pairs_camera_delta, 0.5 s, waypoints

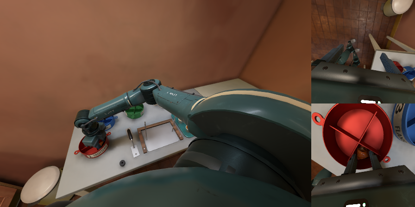R -292 219 565, 0 75 66, 9 -66 74, 36. L -470 309 157, 0 75 66, -23 -64 73, 110. Base. Head -44 42. Camera 573, 0 -75 -67

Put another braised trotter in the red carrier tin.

R: position x=+2 y=-32 z=-27 rotation rx=+0.0 ry=+0.0 rz=+0.1 grip=+6 | base forward=+0 left=+0 turn_left=+0.0 | head pan=+0.1 tilt=-0.1
